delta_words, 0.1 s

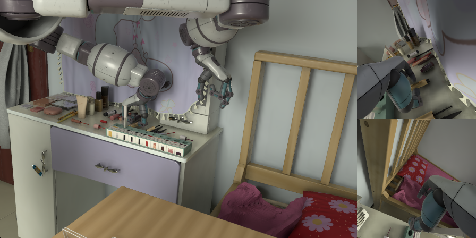R 149 358 1263, -11 99 6, 85 12 -51, 43, tips 21 14 150, 21 102 151, 9 54 93. L -143 545 1447, 7 99 10, 85 -1 -53, 12, tips 24 -35 133, 26 -81 135, 9 -55 93. Base. Camera 551, 3 33 94, 100 -8 0

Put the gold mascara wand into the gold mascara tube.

R right 0 open 1t500499500i500500500m500500500 L down 5 open 1t500500500i500500500m500500501 B500500500
